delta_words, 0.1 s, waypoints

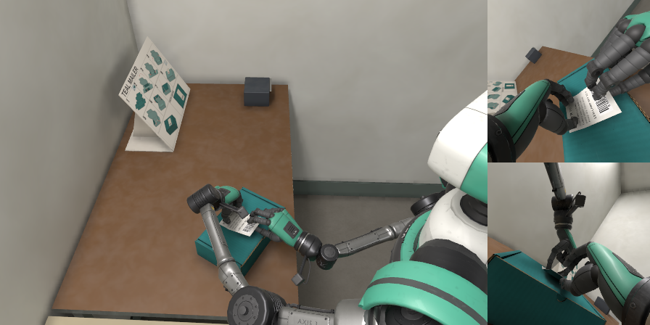R 16 917 665, -70 49 51, -43 -87 25, 23, tips 15 27 124, 24 64 125, 6 65 125, -10 41 66, -22 39 59. L -54 936 716, 2 100 4, -43 4 -90, 31, tips 15 -24 124, 24 -70 126, 6 -70 126, -10 -40 66, -22 -40 60. Base. Camera 1028, -1 71 71, 100 2 0

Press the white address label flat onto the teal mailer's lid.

R left 1 away 2 tipaway 0 close 2t499502500i500500500m500500500r500500500l501500498 L down 6 tipaway 0 close 1t500500501i501500500m500500500r500500499l501500499 B500500500
